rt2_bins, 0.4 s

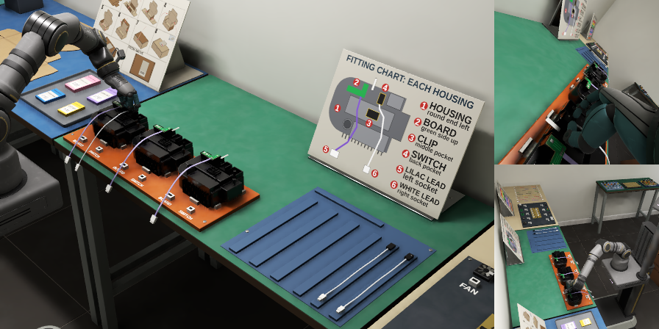R 528 108 81, 8 -4 -100, -1 -100 4, 4, tips 15 26 91, 16 47 92, 5 38 52. Base. Camera -485 -1434 1079, 58 61 -55, 72 -69 -1

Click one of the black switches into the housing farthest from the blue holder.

0 127 127 124 128 128 128 253 128 128 128 128 128 128 128 128 128 128 128 128
